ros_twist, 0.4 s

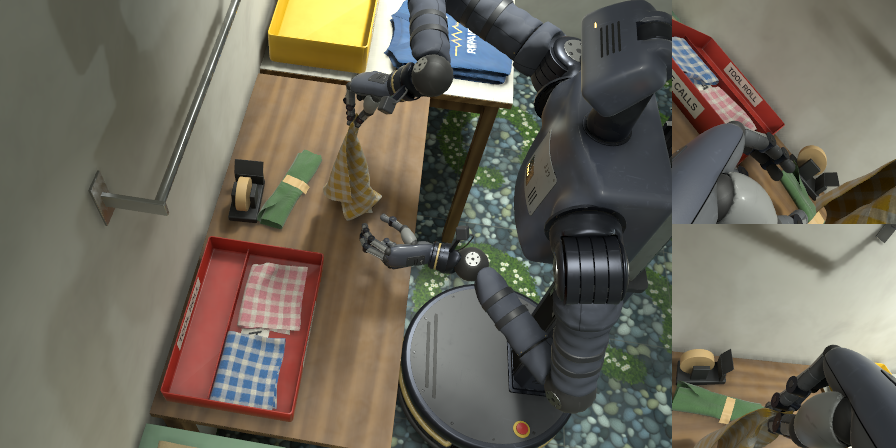R 471 -134 1108, 19 4 -98, 82 -56 14, 0, tips 14 40 126, 24 49 125, 8 51 127, -10 43 56, -22 42 51. L 402 -18 904, 67 -73 -8, -74 -68 0, 36, tips 15 -21 124, 23 -72 125, 6 -73 125, -10 -40 66, -21 -39 59. Base. Camera 445 766 2099, 3 -54 -84, -99 -11 3

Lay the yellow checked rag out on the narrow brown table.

right_twist: {linear: {x: 0.000, y: 0.000, z: 0.000}, angular: {x: 0.00, y: 0.00, z: 0.00}}
right_gripper: {position: 0.000}
right_thumb: {thumb_x: 0.000, thumb_y: 0.000, thumb_z: 0.000}
right_index: {index_x: 0.000, index_y: 0.000, index_z: 0.000}
right_middle: {middle_x: 0.000, middle_y: 0.000, middle_z: 0.000}
right_ring: {ring_x: 0.000, ring_y: 0.000, ring_z: 0.000}
right_little: {little_x: 0.000, little_y: 0.000, little_z: 0.000}
left_twist: {linear: {x: 0.031, y: -0.088, z: -0.001}, angular: {x: 0.01, y: 0.02, z: 0.59}}
left_gripper: {position: 0.033}
left_thumb: {thumb_x: 0.000, thumb_y: -0.006, thumb_z: 0.000}
left_index: {index_x: 0.000, index_y: 0.003, index_z: 0.000}
left_middle: {middle_x: 0.000, middle_y: 0.002, middle_z: 0.000}
left_ring: {ring_x: 0.000, ring_y: -0.003, ring_z: 0.000}
left_little: {little_x: -0.002, little_y: 0.000, little_z: 0.003}
cmd_vel: {linear: {x: 0.000, y: 0.000}, angular: {z: 0.000}}
